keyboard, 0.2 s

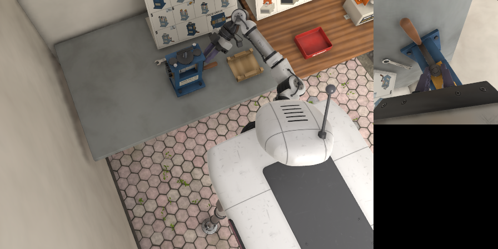R 69 1458 829, -62 60 -50, 38 -33 -86, 26. Base. Camera 1587, -1 94 34, 100 1 0

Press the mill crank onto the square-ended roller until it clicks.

> a1 z11
